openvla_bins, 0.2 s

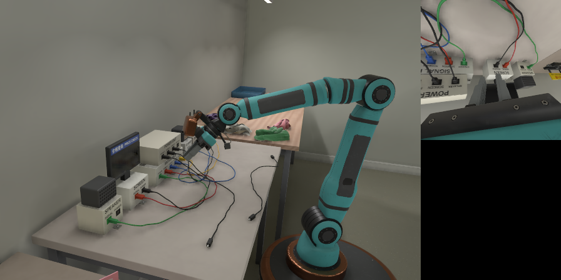R -87 61 1216, -69 71 8, 22 31 -92, 22. Camera 602, 4 -95 -31

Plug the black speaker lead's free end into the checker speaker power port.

139 141 103 128 100 121 51
